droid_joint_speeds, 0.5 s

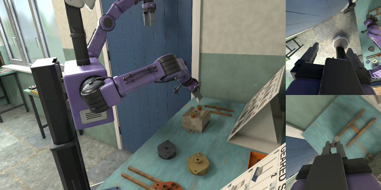R joints 106 7 58 72 -84 -63 92, 675 -14 72, 58 -1 -81, -2 -100 0, 22. L joints 153 6 1 35 68 -164 69, 509 300 503, 0 0 -100, 0 -100 0, 94. Torso joints 670. Base. Camera 25 -925 543, 29 88 -37, 94 -34 -8

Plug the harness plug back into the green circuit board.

[0.37, 0.13, 0.06, 0.19, 0.36, -0.35, 0.17, 1.00, 0.00, 0.00, 0.00, 0.00, 0.00, 0.00, 0.00, 0.00, 0.000, 0.000, 0.000, 0.000]
